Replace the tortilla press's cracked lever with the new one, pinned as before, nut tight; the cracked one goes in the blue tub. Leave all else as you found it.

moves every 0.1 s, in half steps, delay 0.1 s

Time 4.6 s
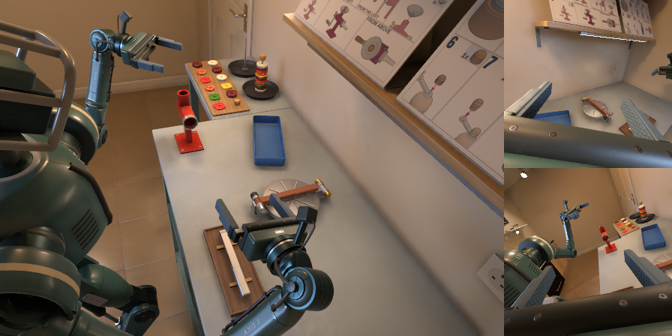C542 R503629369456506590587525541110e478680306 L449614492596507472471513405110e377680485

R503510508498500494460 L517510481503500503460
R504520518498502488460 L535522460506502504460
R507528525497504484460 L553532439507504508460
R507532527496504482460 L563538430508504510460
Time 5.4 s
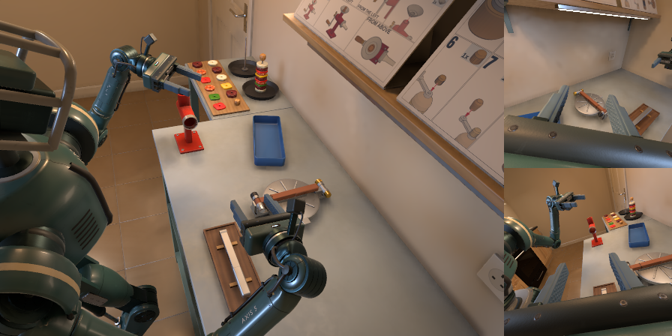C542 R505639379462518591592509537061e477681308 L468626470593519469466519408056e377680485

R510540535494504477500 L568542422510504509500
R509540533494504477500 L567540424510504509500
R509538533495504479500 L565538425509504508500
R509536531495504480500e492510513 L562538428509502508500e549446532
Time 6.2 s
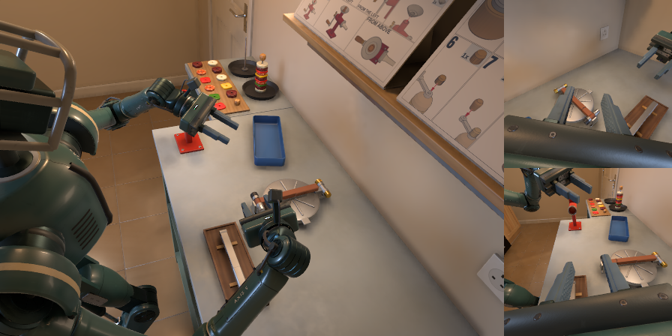C542 R509656393476535591592480532044e475685312 L496644440588536468458526413044e395667494

R509538533495504479500 L529552475525508512500
R509538533495504479500 L517546488530508513500
R511538532494504477500 L509544497534508514500
R512538534494504477500 L508544499535510515500
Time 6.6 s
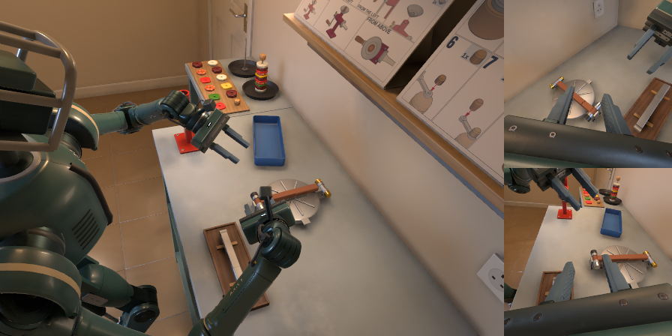C542 R512665401486542589588465531044e473686314 L501656435581552473449540423044e409668491

R510538535495504479500 L508544504534510514500
R510538535497504478500 L504548505534508514500e520484502
R511538532496506476500 L501548508534508514500e517484500
R510538530494506477500 L501548510534510514500e518490498
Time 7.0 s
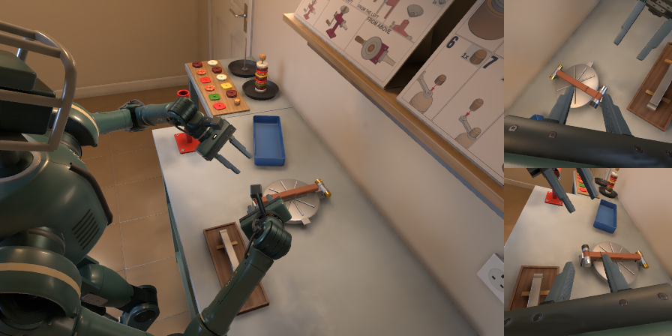C542 R514673408494546588583453530044e472688315 L502665436575564482441550437044e413666491

R509544526495504480500 L503550509534510514500e521496495
R507550521496502482500 L503550509534508514500
R505552515497502484500e478518503 L501550508534508514500
R503548509497502486500e478518503 L499554509534508512500
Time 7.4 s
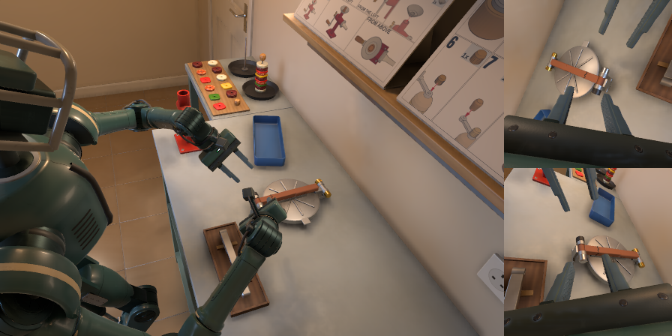C542 R515682413503550587577443530044e470690317 L503675438567574494432558455044e417665490

R504546505497502491500 L501560508529508509500
R503542501498502494500 L502564506523506505500
R502528499499502496500 L501544502513504502500
R500512500 L498518501506502500500
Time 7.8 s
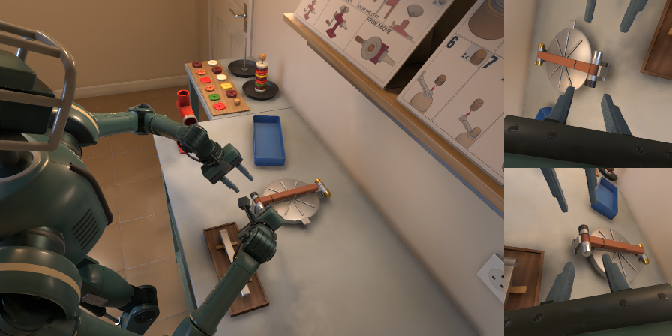C542 R516692414508551586573439529044e466693317 L503688439563578506427561470044e419666488

hold
hold
R503512520499500503489 L516518503498498501489
R505524539 L530536507
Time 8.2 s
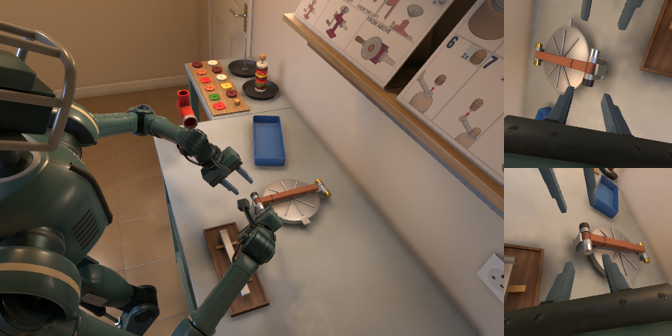C542 R516693414508551586573438529044e465694316 L503689439563578507427562471044e419667488

R507530546499500504500 L534542507
R505526540 L529536505
R502518531499500503500 L522528503
R501514523 L518522502500498500500
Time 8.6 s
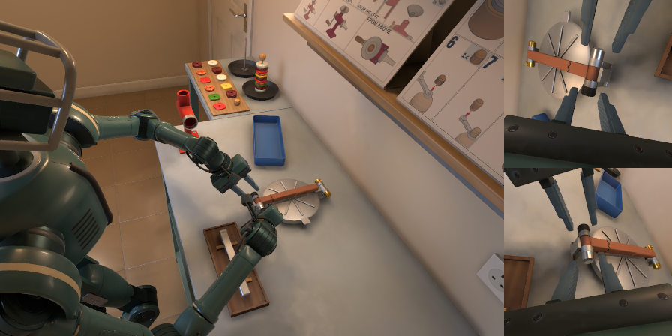C542 R517698423507551585575441530033e466693323 L510697441562578507427561470033e420670485

R501508515 L509512501
hold
L500500500
R500500500500500500467 L500500500499500498467
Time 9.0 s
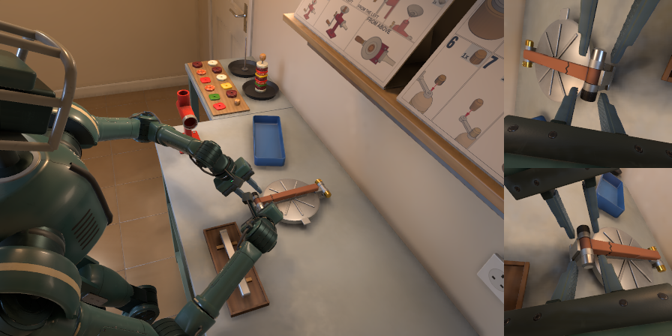C542 R517700426507552585575441530033e466692325 L511699441562578507427561470033e421671484

R502500499
L500500500500500500500
hold
hold
